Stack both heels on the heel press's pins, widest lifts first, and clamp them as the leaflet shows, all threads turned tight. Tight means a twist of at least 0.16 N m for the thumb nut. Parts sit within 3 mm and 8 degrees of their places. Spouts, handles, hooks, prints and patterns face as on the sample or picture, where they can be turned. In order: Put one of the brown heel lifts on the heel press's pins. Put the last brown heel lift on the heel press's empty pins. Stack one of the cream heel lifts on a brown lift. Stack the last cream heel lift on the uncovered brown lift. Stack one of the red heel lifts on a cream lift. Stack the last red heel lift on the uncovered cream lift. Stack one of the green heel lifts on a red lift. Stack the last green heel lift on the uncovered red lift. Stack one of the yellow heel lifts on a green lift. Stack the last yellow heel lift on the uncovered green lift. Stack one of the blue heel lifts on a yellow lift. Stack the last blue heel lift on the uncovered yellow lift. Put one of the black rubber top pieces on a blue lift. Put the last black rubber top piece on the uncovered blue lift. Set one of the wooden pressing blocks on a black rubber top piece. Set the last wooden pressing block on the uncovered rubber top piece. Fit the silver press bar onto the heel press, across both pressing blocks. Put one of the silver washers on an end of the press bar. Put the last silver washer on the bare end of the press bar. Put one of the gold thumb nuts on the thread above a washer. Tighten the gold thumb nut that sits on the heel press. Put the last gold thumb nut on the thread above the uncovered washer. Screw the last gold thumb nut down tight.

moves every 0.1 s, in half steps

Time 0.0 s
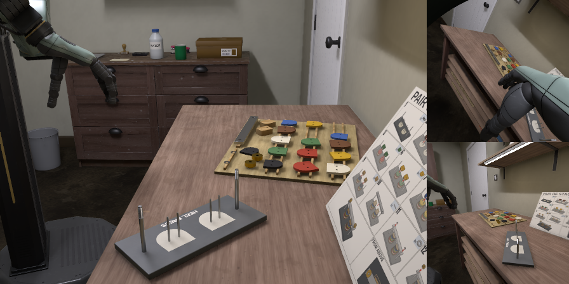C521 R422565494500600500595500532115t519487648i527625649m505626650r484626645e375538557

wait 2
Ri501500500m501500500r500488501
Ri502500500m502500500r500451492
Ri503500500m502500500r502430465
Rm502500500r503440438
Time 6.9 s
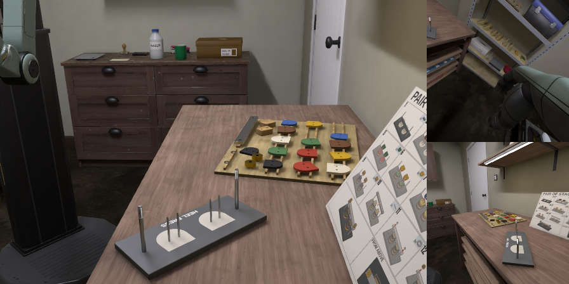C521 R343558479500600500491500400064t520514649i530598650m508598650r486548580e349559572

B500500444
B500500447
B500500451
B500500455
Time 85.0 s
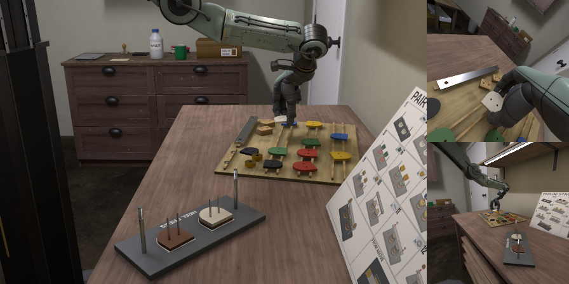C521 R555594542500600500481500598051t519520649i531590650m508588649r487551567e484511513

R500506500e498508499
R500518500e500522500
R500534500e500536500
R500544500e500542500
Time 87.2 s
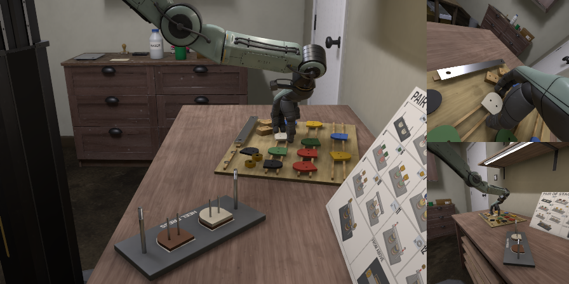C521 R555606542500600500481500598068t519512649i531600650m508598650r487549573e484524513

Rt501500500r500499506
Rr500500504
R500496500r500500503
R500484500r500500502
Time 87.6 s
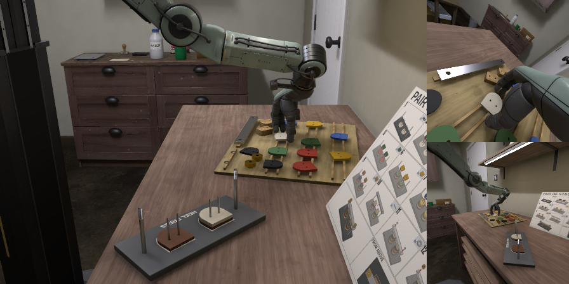C521 R555606542500600500481500598069t520512649i531600650m508600650r487548579e484524513

R500474500500502500500
R498474499500508500500
R498478499500514500500
R498482499500522500500
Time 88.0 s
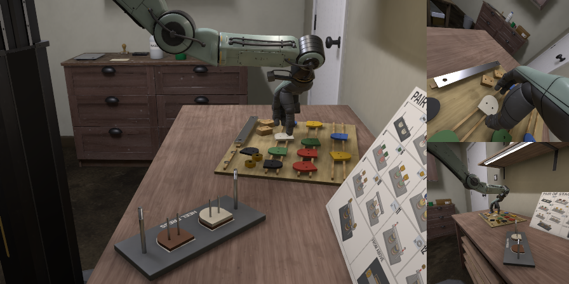C521 R555600542500600500489500599069t520512649i531600650m508600650r487549579e479528513

R500484500500528500500
R500488500500532500500
R500490500500536500500
R498490499500536500500
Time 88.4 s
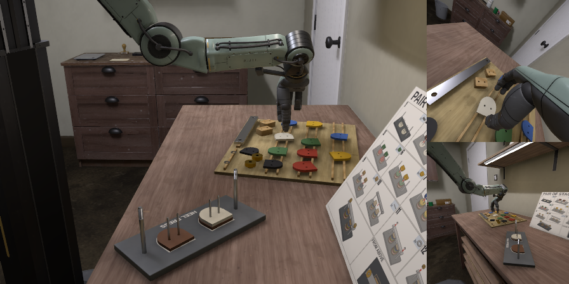C521 R555597542500600500515500599069t520512649i531600650m508600650r487549579e471536513

R498492499500536500500
R500494500500538500500
R499494502500536500500
R500494500500536500500
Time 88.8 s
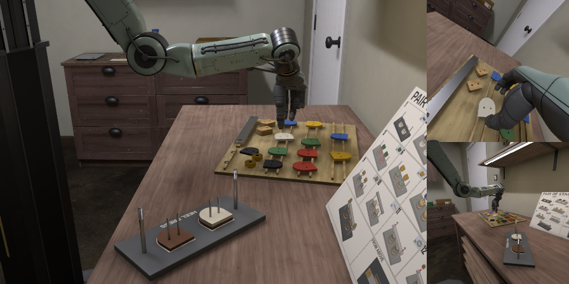C521 R555596541500600500543500590069t520512649i531600650m509600650r487549579e462541513

R500496500501536498500
R500496500501536498500
R499496502500536500500
R499498502498536499500
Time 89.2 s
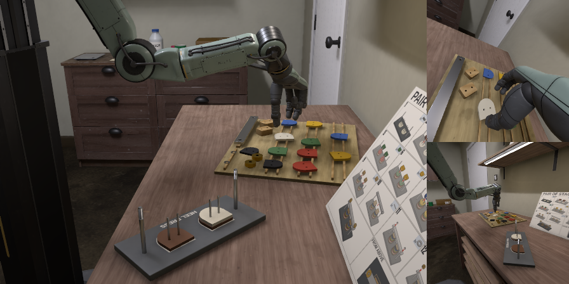C521 R555595542500600500567500575069t520512649i531600650m509600650r487549579e454546514

R500498500498536499500
R500498500500536500500
R500496500500536500500
R498498499500536500500
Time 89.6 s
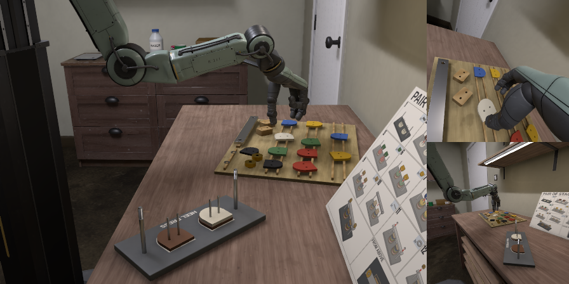C521 R555594541500600500585500553069t520512649i531600650m509600650r487549579e448548516

R500498500500536500500
R500498500498538499500
R500498500498538499500
R499500502500536500500
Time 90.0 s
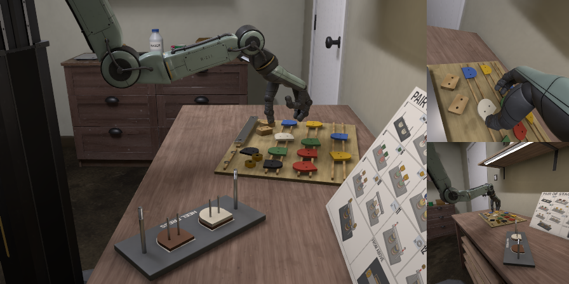C521 R555594541500600500597500526069t520512649i531600650m509600650r487549579e443550518

R499498502500536500500
R500498500500536500500
R500500500500536500500
R500502500500536500500
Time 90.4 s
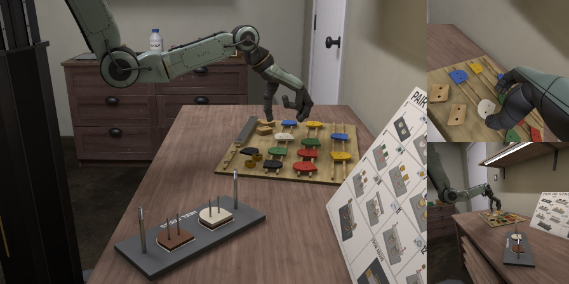C521 R555594541500600500600500498069t520512649i531600650m509600650r487549579e441550520

R499502502500536500500
R500500500500538500500
R500500500497536500500
R500502500497536500500
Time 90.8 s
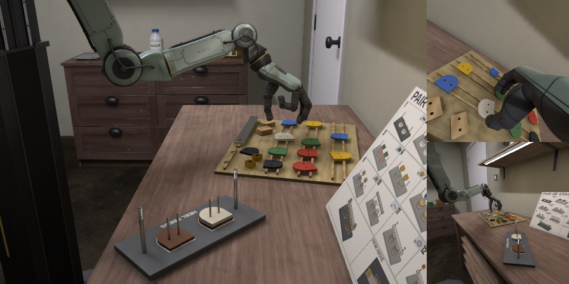C521 R555594541500600500595500469069t520512649i531600650m509600650r487549579e442550523

R500504500500536500500
R500506500500536500500
R500506500500536500500
R500506500500536500500
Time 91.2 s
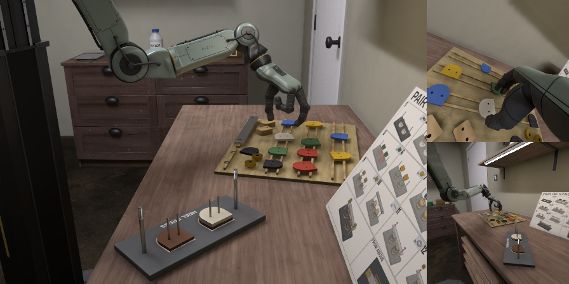C521 R555595541501600500583500444069t520512649i531600650m509600650r487549579e446548526

R500510500500532500500
R500512500499526502500
R500514500499520502500
R500514500500512500500
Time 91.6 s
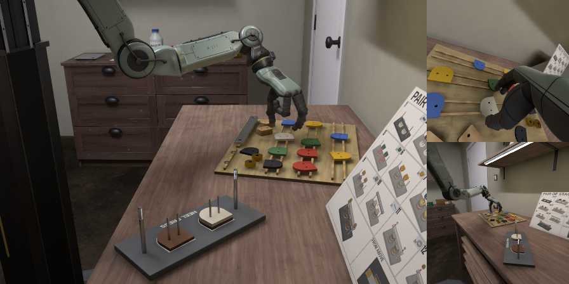C521 R555598541500600500571500429069t520512649i531600650m509600650r487549579e450546529

R500512500500506500500
R499508502500504500500
hold
R500502500
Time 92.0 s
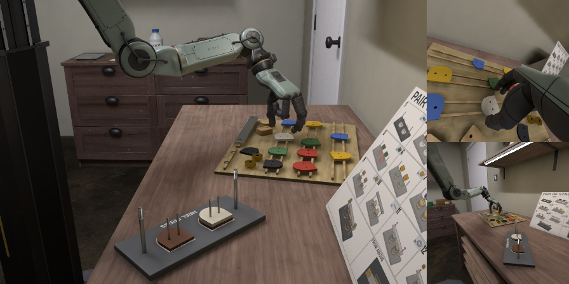C521 R555600541500600500569500427069t520512649i531600650m509600650r487549579e450546529

hold
hold
R498510499500498500500
R497520497500494500500
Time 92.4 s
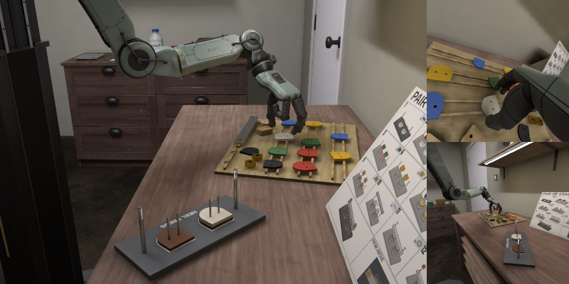C521 R555601541500600500570500428069t520512649i531600650m509600650r487549579e450546529

R500528497
R501528498
R500524500
R500518500
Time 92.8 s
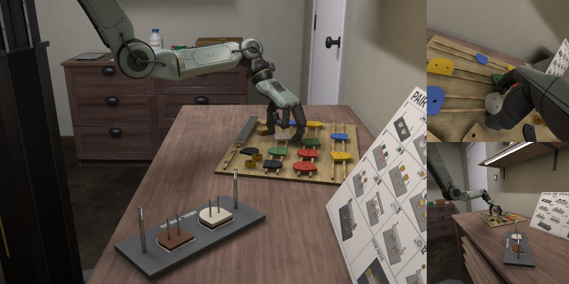C521 R554607541500600500571500429069t520512649i531600650m509600650r487549579e449546529

R500510500
hold
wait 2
Rt500503500i500497500m500496500
Rt500505500i500496500m500495500
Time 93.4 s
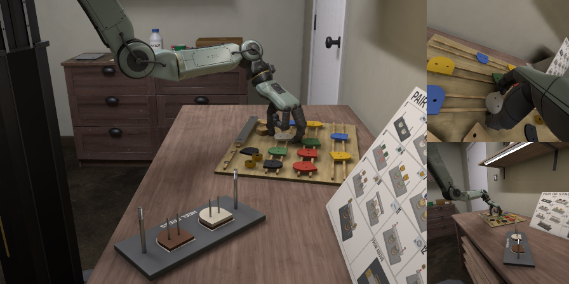C521 R555608541500600500571500429066t520513649i531599650m508598650r487549579e449547529

Ri500496500m500495500
Rt500504500i500495500m500494500
Rt500504500i500495500m500494500
Rt500504500i500494500m500494500
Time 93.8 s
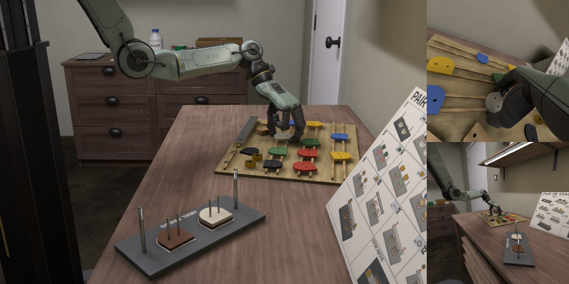C521 R555608541500600500571500429056t520517649i531593650m508591650r487549579e449547529

Rt499500500i499499500m500499500
Rt500504499i499498499m500499499r500500499
Rt501509499i499497499m500497499r500500497
Rt501511499i500495499m500496499r500500496
hold
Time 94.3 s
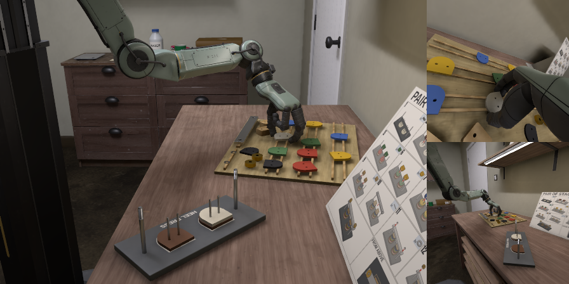C521 R555608541500600500571500429054t520518649i531593650m508591650r487549577e449547529

Rt500511499i499493500m500494499r500500497
Rr500500497
Rr500500497
Ri499494499r500501497
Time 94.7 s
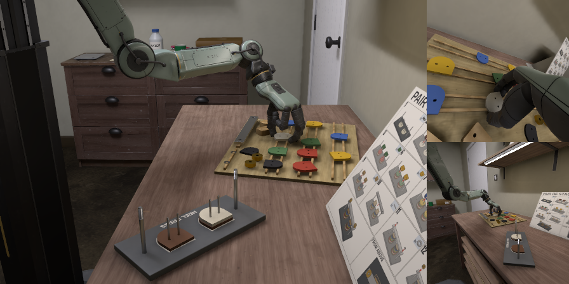C521 R555608541500600500571500429053t519519649i531592650m508590650r487549573e449547529

R500492500r500501497
R500480500
R498470496r500501497
R494464489500498500500
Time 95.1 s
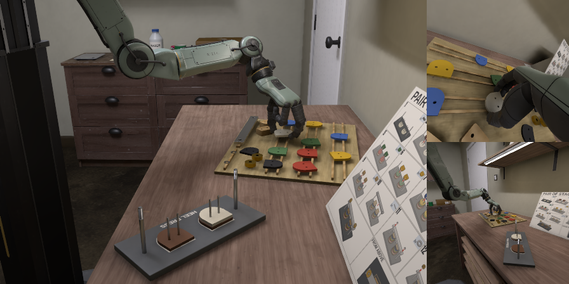C521 R554604541500600500571500429053t519518649i531592650m508590650r487550570e449547529

R484464473500494500500
R473466452500492500500t501511499r500502499
R463468433502490501500
R455470421502488501500
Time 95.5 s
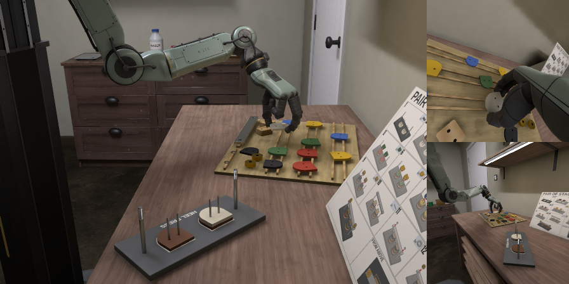C521 R549596531500600500575500434053t519518649i531592650m508590650r487552568e441550523

R452474413499486502500
R449480410497486500500
R449482410500486500500
R449484410500486500500
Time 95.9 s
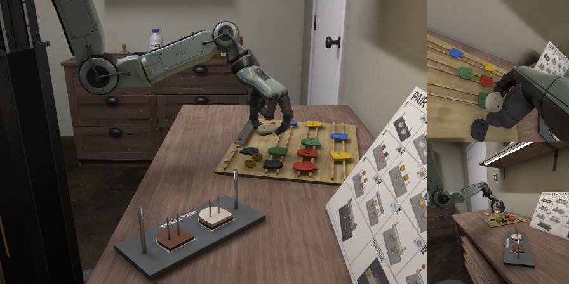C521 R538591511500600501582500442053t520518649i531592650m508590650r487552568e427554516

R450484408499486502500
R449484410499486502500
R449484410497486500500
R449486410497486500500
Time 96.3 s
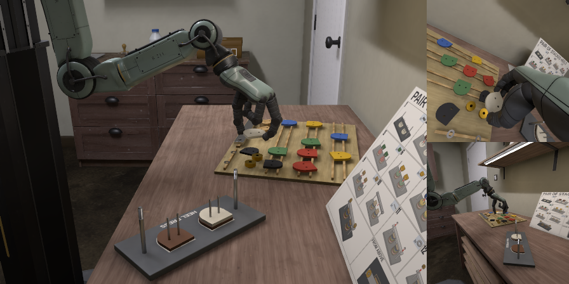C521 R527587490500600500588500452053t520518649i531592650m508590650r487552568e416555513

R449484410500486500500
R449484410500486500500
R449484410499486502500
R450486408499486502500
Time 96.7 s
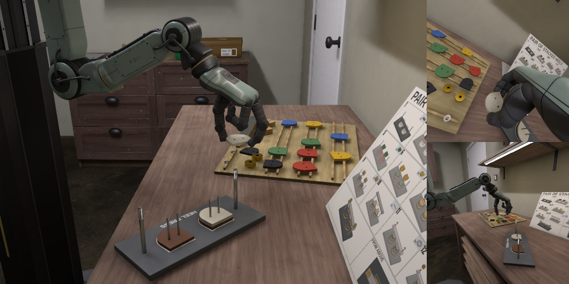C521 R515584470500600501593500463053t520518649i531592650m508590650r487552568e413556512

R450484408499486502500
R449484410499486502500
R449484410499486502500
R449484410499486502500
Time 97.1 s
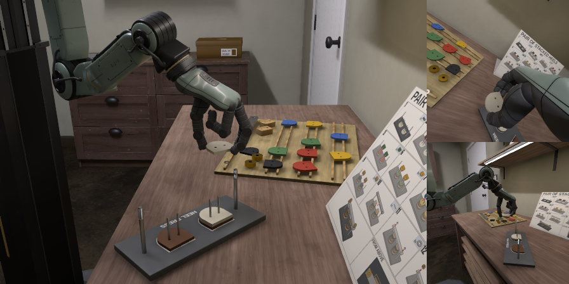C521 R504580449501600501596500473053t520518649i531592650m508590650r487552568e416555508

R450486408499486502500
R450490408499484502500
R449498410499484502500
R449506410499486502500
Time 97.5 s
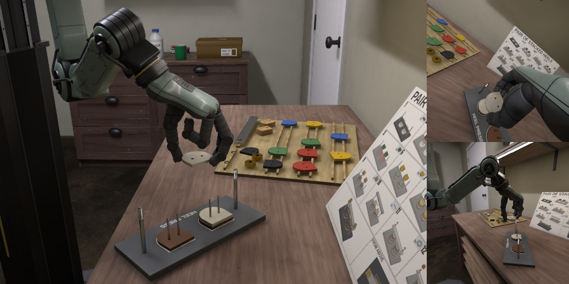C521 R492578429501600500599499486053t520518649i531592650m508590650r487552568e420554496

R453520417499488502500
R460532430499490502500
R470544450500492503500
R482550469499496502500
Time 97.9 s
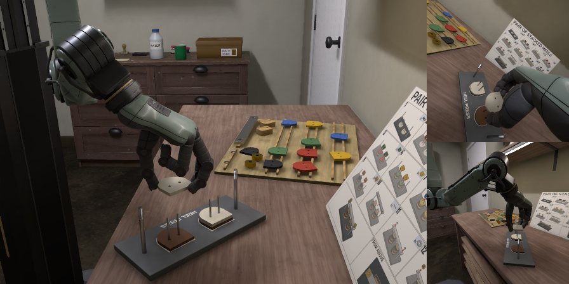C521 R483585413500600501600500494053t520518649i531592650m508590650r487552568e421551486

R492546482497498500500
R495532493
R498518499
R500508500
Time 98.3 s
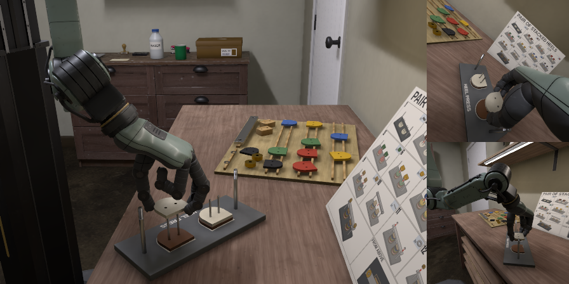C521 R482593411500600500600500495053t520518649i531592650m508590650r487552568e421551486

R500504500
hold
hold
hold
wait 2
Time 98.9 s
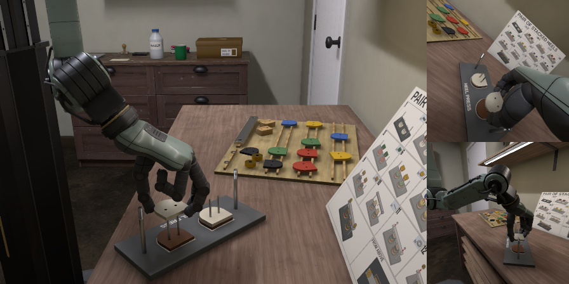C521 R482593411500600500600500495053t520518649i531592650m508590650r487552568e421551486

R503504500
R504510501502502501500
R502514501
R500514500
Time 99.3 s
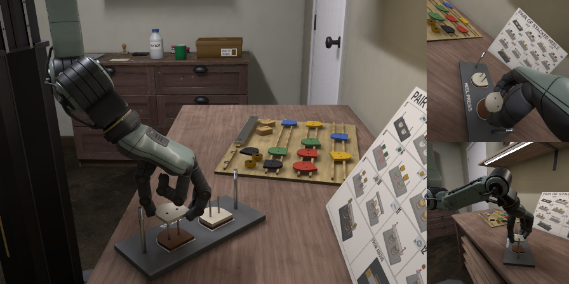C521 R483596411499600501600501494053t520518649i531592650m508590650r487552568e421551486

R500522500
R500530500
R499536502
R500538500
